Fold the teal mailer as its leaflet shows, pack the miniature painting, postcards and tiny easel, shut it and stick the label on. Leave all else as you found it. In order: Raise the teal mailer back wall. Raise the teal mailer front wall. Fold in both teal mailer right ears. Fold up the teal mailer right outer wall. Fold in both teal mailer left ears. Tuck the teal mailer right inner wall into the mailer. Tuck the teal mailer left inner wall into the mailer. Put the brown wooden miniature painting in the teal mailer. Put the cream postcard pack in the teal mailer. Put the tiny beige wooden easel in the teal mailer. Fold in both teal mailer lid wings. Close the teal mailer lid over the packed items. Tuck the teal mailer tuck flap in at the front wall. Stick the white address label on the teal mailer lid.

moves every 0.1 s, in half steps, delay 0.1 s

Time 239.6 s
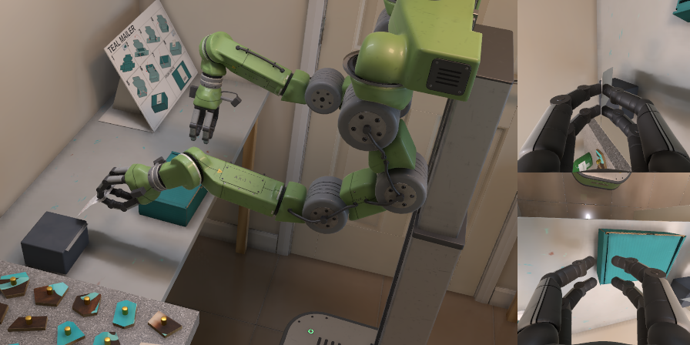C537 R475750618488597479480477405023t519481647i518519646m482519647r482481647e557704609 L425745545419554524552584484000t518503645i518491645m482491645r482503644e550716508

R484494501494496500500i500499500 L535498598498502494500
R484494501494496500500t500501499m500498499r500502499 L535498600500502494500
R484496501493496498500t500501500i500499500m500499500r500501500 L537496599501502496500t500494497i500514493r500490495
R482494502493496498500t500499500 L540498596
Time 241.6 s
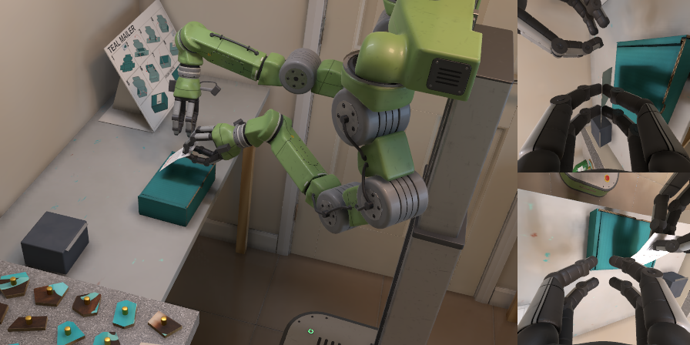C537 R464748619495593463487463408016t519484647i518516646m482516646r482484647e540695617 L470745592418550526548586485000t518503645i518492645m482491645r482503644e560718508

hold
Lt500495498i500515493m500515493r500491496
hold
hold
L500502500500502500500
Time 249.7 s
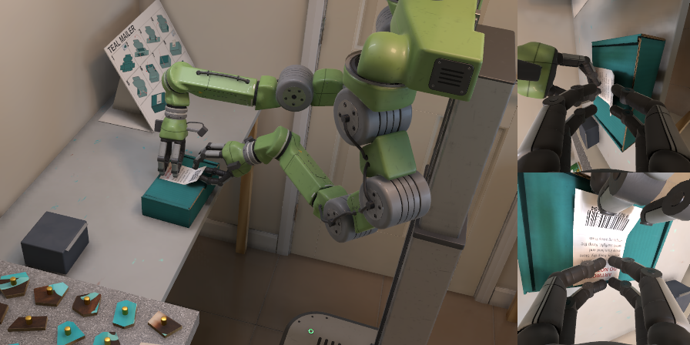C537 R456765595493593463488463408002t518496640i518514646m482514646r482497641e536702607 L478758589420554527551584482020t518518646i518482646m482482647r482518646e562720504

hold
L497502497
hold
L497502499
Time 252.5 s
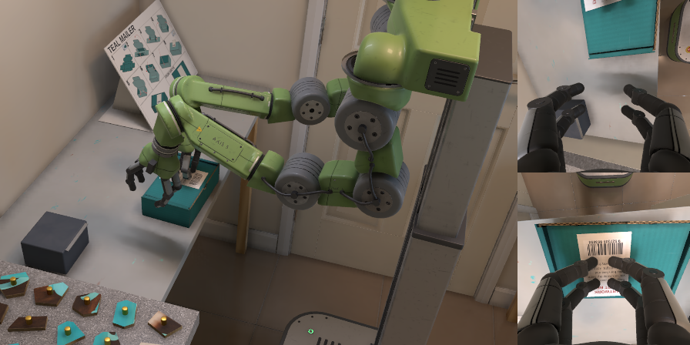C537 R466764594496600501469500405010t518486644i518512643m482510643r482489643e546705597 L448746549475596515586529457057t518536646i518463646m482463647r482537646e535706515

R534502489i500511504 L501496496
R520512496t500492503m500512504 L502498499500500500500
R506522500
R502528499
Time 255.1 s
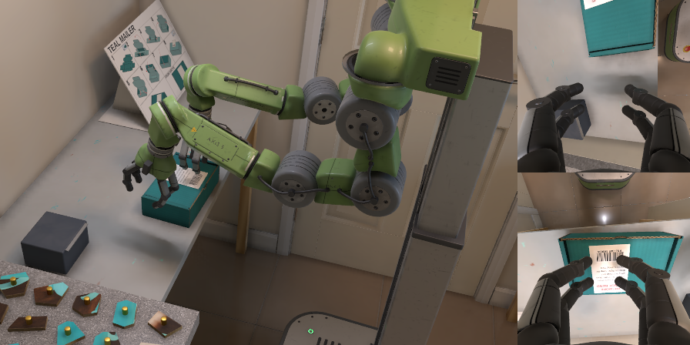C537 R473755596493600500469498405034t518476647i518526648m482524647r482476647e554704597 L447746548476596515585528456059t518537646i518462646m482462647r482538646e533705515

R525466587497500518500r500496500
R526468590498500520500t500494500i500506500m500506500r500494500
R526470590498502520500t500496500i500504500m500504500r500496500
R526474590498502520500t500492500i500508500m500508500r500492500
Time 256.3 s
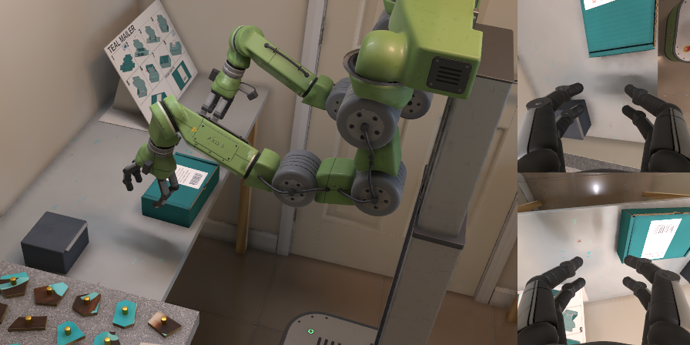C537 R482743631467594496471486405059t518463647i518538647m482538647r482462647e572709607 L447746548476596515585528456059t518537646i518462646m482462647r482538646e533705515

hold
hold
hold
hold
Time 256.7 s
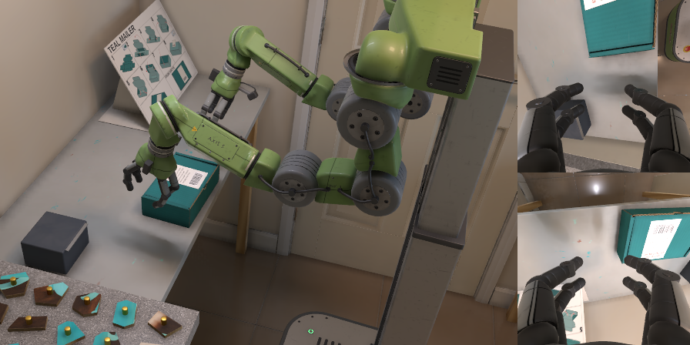C537 R482743631467594496471486405059t518463647i518538647m482538647r482462647e572709607 L447746548476596515585528456059t518537646i518462646m482462647r482538646e533705515

hold
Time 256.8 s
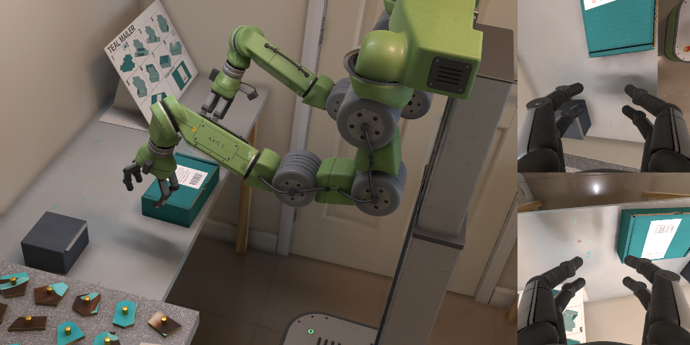C537 R482743631467594496471486405059t518463647i518538647m482538647r482462647e571709607 L447746548476596515585528456059t518537646i518462646m482462647r482538646e533705515

hold
hold
hold
hold
hold
R502498499
done
